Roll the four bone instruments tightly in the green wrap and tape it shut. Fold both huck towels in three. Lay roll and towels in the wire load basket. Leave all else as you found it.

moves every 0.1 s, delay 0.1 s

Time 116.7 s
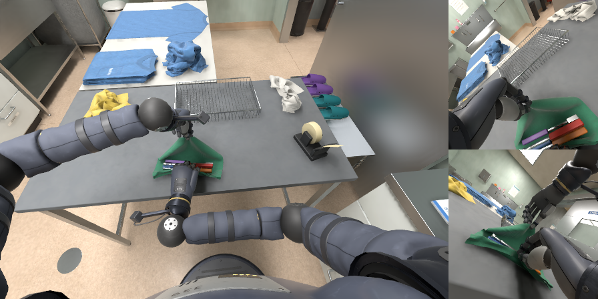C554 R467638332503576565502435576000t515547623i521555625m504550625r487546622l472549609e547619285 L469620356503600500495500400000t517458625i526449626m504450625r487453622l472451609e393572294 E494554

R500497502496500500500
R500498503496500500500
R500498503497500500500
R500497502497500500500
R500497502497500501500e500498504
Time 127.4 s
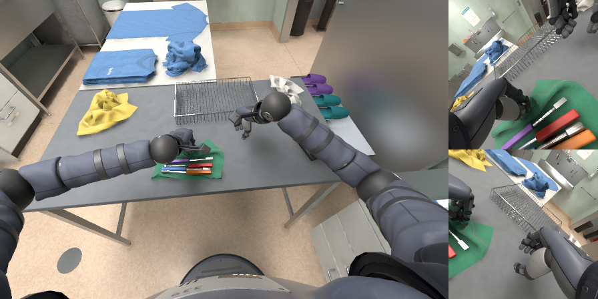C554 R516625365492600497464500593030t515524625i521569625m504569626r487570622l473571610e591600299 L469640356504599514495514401000t517458625i526449626m504450625r487453622l472451609e393583289 E494554

hold
L500500502
L500501506
L500501509
L500501511
L500502512
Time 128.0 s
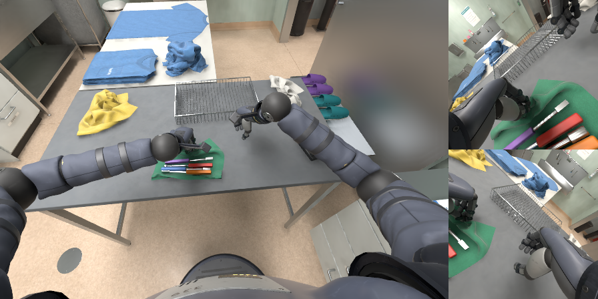C554 R516625365492600497464500593030t515524625i521569625m504569626r487570622l473571610e591600299 L469640359504599514495514401000t517458625i526449626m504450625r487453622l472451609e395583290 E494554

L501502512
L501502512
L500501512499500500500
L500501511498500500500
L501501511497500500500
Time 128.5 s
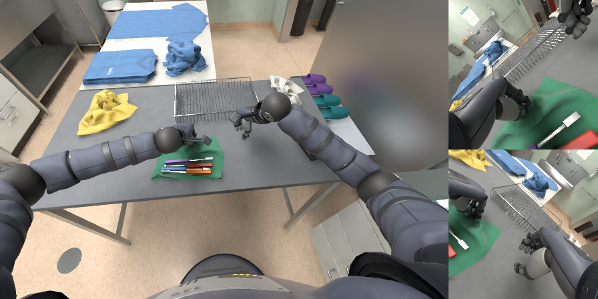C554 R515625365492600497464500593030t515524625i521569625m504569626r487570622l473571610e591600299 L469641366504599513495513401000t517458625i526449626m504450625r487453622l472451609e398583293 E494554

L501501512496500500500
L501501513496500500500
L501501512496500500500
L501501511496500501500e508493509
L500500510496500501500
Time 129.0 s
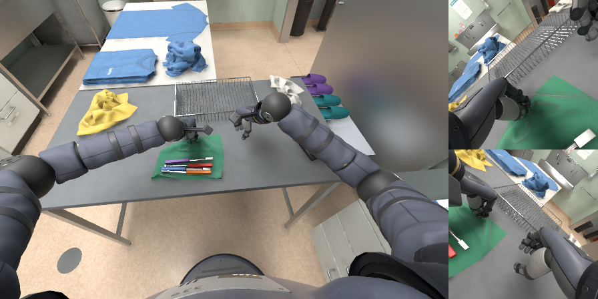C554 R515625365492600497464500593030t515524625i521569625m504569626r487570622l473571610e591600299 L469642372504600505495505400000t517458625i526449626m504450625r487453622l472451609e402580297 E494554

L501500509497500500500
L500500508498500500500
L500500506498500500500
hold
hold
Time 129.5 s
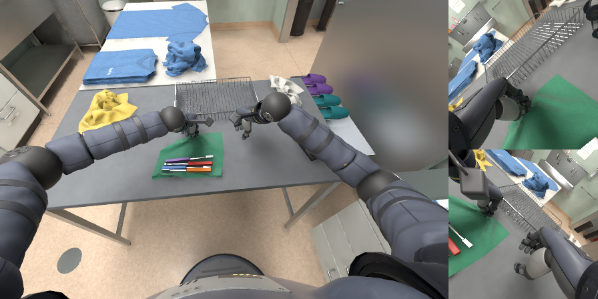C554 R515625365492600497464500593030t515524625i521569625m504569626r487570622l473571610e591600299 L470642376503600500495500400000t517458625i526449626m504450625r487453622l472451609e405579300 E494554

hold
Lt501480491i494512495m500504497r500499500l500499500
Lt499493496i495503498m500496499r500492500l499492501
Lt499508499i497491499m500488500r500487501l499486501
Lt500514500i499487500m500488500r500485500l500484500
Lt501515501i499486499m500487501
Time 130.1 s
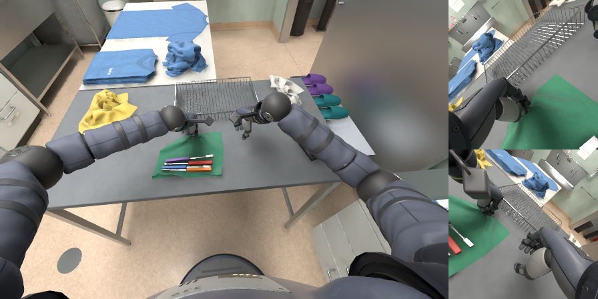C554 R515625365492600497464500593030t515524625i521569625m504569626r487570622l473571610e591600299 L470642376503600500495500400002t515461623i522445625m504443624r487443622l471441610e405579300 E494554

Lt500509501i499492500m500494501r500493499l501494499
Lt500503500
hold
Li500501500
hold
hold
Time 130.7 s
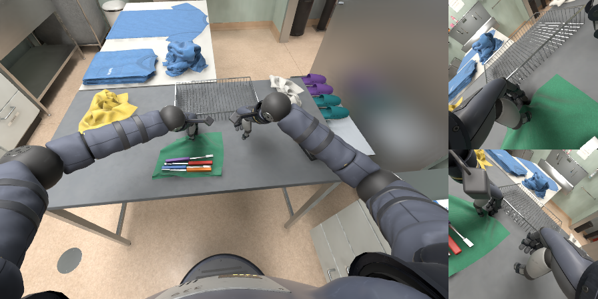C554 R516625365492600497464500593030t515524625i521569625m504569626r487570622l473571610e591600299 L470642376503600500495500400023t515472624i521434625m504434626r487434621l472432609e405579300 E494554

L500494499t500508500i500491500m500492500r500491500l500491500
L499488499t500514500i500486500m500486500r501488500l500486500
L496482498t500512500r500488500
L493480496
L488482494500501499500r500497500
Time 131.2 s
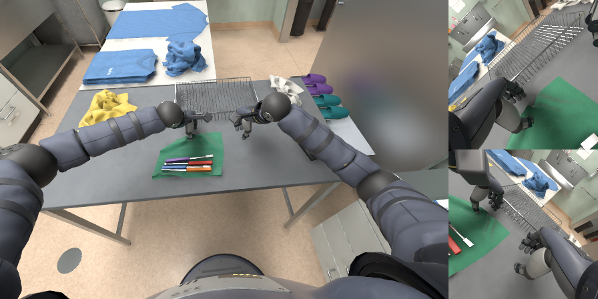C554 R515625365492600497464500593030t515524625i521569625m504569626r487570622l473571610e591600299 L468635375503600500495500400049t515485624i521421625m504421626r487421621l472419609e402576299 E494554

L483487492
L480489490499501498500e479489489
L478490490499502498500
L478490490500502498500
L479491489500502498500
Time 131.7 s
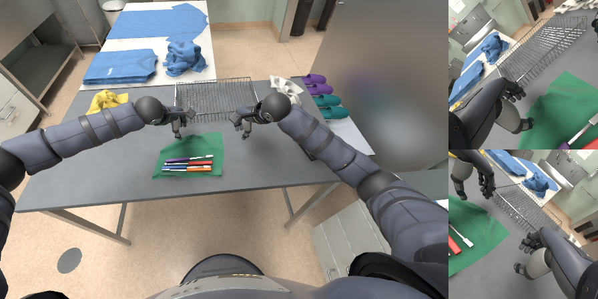C554 R516626365492600497464500593030t515524625i521569625m504569626r487570622l473571610e591600299 L458629370506600500492500400050t515486624i521421625m504420626r488420621l472419609e391572293 E494554

L480492490
L482492492500501499500
L486494494500501499500
L490496496499501499500
L495498497
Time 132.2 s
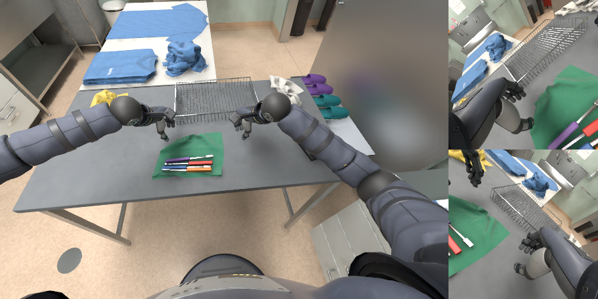C554 R516626365492600497464500593030t515524625i521569625m504569626r487570622l473571610e592600299 L449626366508600500490500401050t515486624i521421625m504420626r488420621l472419609e384570287 E494554

L498499499500500500500
hold
hold
L501501500498500501500
L501502501496501503500
L501502501495502504500
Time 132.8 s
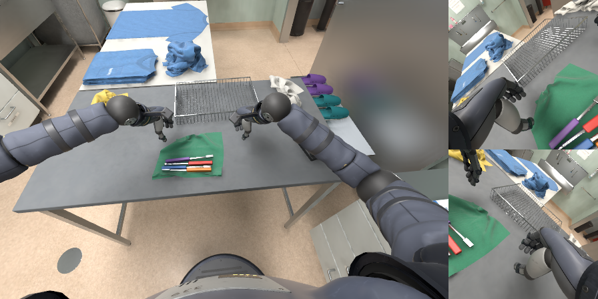C554 R516626365492600497464500593030t515524625i521569625m504569626r487570622l473571610e592600299 L449626365507600497489498401050t515486624i521421625m504420626r488420621l472419609e384569287 E494554

L502503501494502505500
L502503501493502506500
L502503501493502506500
L501503501493502506500
L501504501492502506500
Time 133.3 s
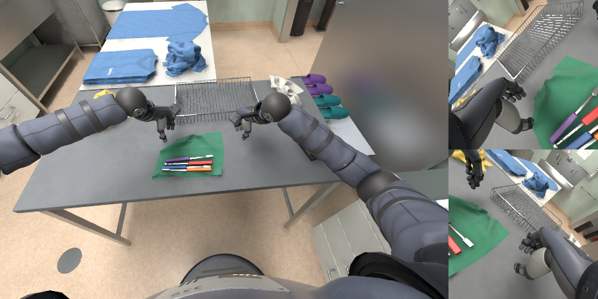C554 R515626365492600497464500593030t515524625i521569625m504569626r487570622l473571610e591600299 L449627365497599485487485402050t515486624i521421625m504420626r488420621l472419609e389567293 E494554

L501504501492502506500
L502504502493502506500
L502503502493502505500
L502504501493502505500
L501506500494502505500
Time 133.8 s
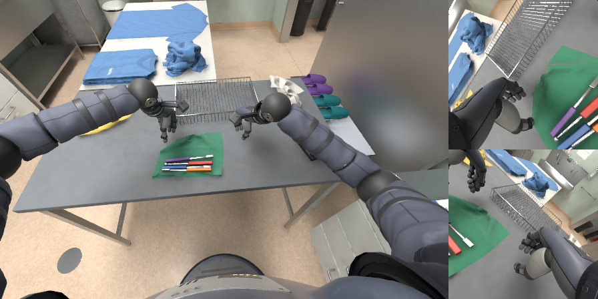C554 R515626365492600497464500593030t515524625i521569625m504569626r487570622l473571610e591600299 L449629366486595471485469406050t515486624i521421625m504420626r488420621l472419609e397566300 E494554

L501510500495501505500
L502514499497500503500
L503517498e505504502
L501516498
L501512499
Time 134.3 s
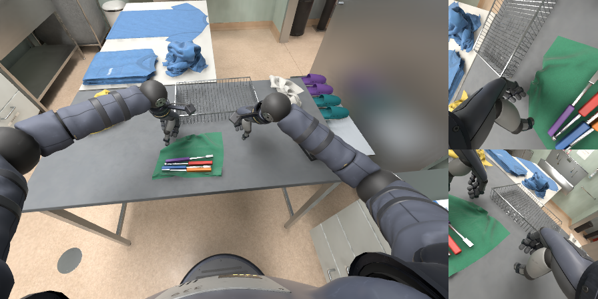C554 R515626365492600497464500593030t515524625i521569625m504569626r487570622l473571610e591600298 L450636365481592466486463408050t515486624i521421625m504420626r488420621l472419609e401568302 E494554

L501506499500501500500
hold
L500500500500500500500
L500500500
hold
hold
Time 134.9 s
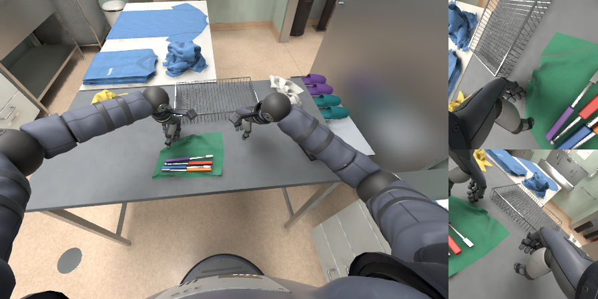C554 R516626365492600497464500593030t515524625i521569625m504569626r487570622l473571610e591600299 L450639365480592466486463408050t515486624i521421625m504420626r488420621l472419609e401569302 E494554

L500501500
hold
hold
L500501500
hold
hold
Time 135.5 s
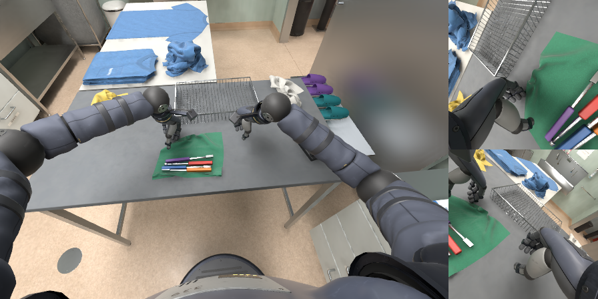C554 R516626365492600497464500593030t515524625i521569625m504569626r487570622l473571610e591600298 L450639365480592466486463408050t515486624i521421625m504420626r488420621l472419609e402569302 E494554

hold
L501500499
L502501498
L503501497
hold
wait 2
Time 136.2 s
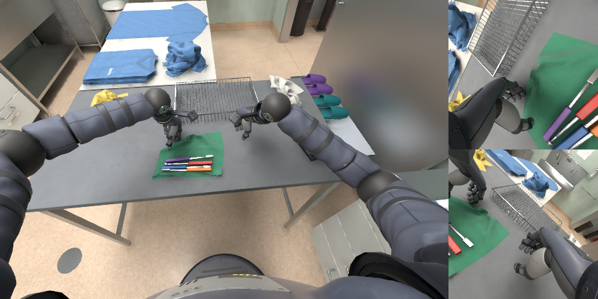C554 R516626365492600497464500593030t515524625i521569625m504569626r487570622l473571610e591600299 L451640364480592466486463408050t515486624i521421625m504420626r488420621l472419609e402569302 E494554

hold
L500501499
hold
hold
L500502500i501499501
hold
hold
Li500497500
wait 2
L499501500i501496500
L498501501
L495501502
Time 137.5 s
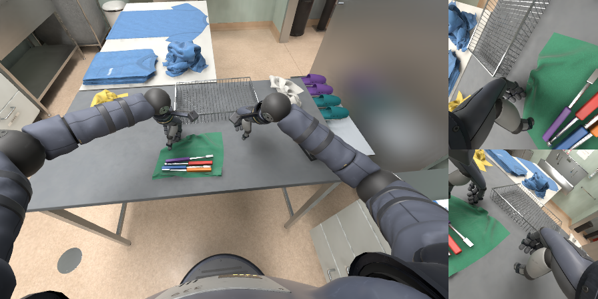C554 R515626365492600497464500593030t515524625i521569625m504569626r487570622l473571610e591600299 L451640364481592466485463408049t515486624i521422625m504420626r488420621l472419609e401570302 E494554

L493501503i500496501
L492501504
L492501504
L491502504i500496500
L491502504
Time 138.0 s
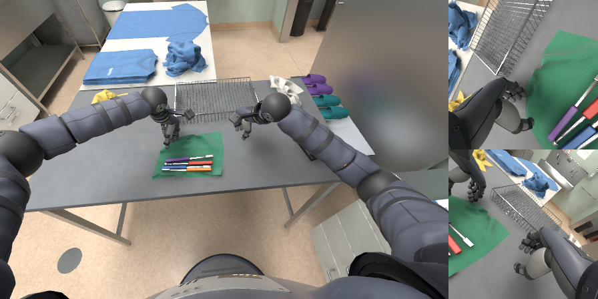C554 R515626365492600497464500593030t515524625i521569625m504569626r487570622l473571610e591600299 L448639366481592466485463408050t515486624i521421626m504420626r488420621l472419609e401569301 E494554

L492501504
L492501504i499496500
L491502505
L491501505
L491501504
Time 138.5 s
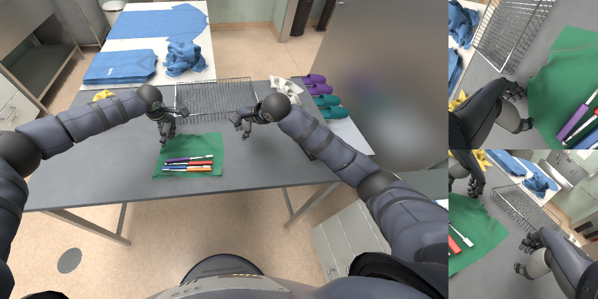C554 R515626365492600497464500593030t515524625i521569625m504569626r487570622l473571610e591600299 L444639368481592466485463408050t515486624i521420625m504420626r488420621l472419609e400569301 E494554

L491501504
L491502504
L492502504499500501500i500498500
L492502503
L492502503
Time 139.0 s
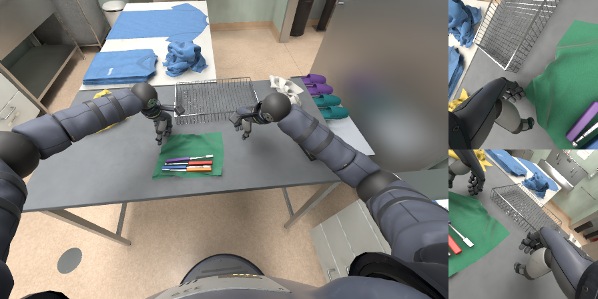C554 R515626365492600497464500593030t515524625i521569625m504569626r487570622l473571610e591600299 L440639370480592465485462409050t515486624i521420625m504420626r488420621l472419609e400569301 E494554

L493501503i501498500
L494501502
L496502502
hold
hold
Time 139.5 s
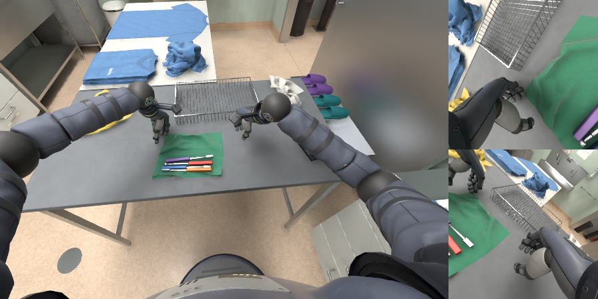C554 R515626365492600497464500593030t515524625i521569625m504569626r487570622l473571610e591600299 L438640372480592465485462409050t515486624i521421625m504420626r488420621l472419609e400569301 E494554

Li500497501
hold
L498501501
L496502503
L494502504i499496500
L494501505
L494501505
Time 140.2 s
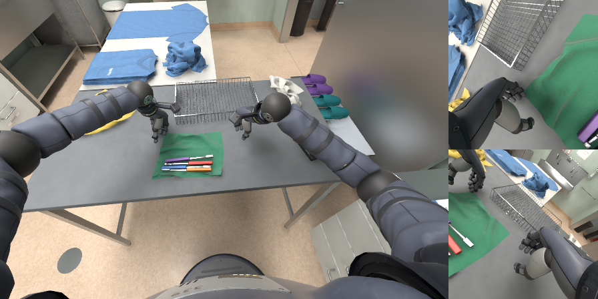C554 R515626365492600497464500593030t515524625i521569625m504569626r487570622l473571610e591600299 L436639373480592465486462409050t515486624i521421626m504420626r488420621l472419609e400569301 E494554

L494501505i500496500
L495501504
hold
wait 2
Rt500499500i499502501m500500499
Rt500492501i499511502m501492495r500495498l500499499 Li501497500
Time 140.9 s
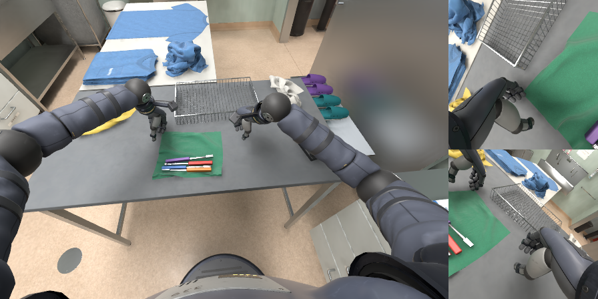C554 R515626365492600497464500593030t515524625i521569626m504569625r487570622l473571610e591600299 L434639374480592465486462409050t515486624i521421625m504420626r488420621l472419609e401569301 E494554

Rt500479502i497524502m501481478r501479485l503486495
Rt500469499i495528499m502476460r502472467l505473481
Rt500472497i495525496m502485459r503477454l506469460
Rm501494476r501492463l504483458
Rm500498491r501498482l501495474
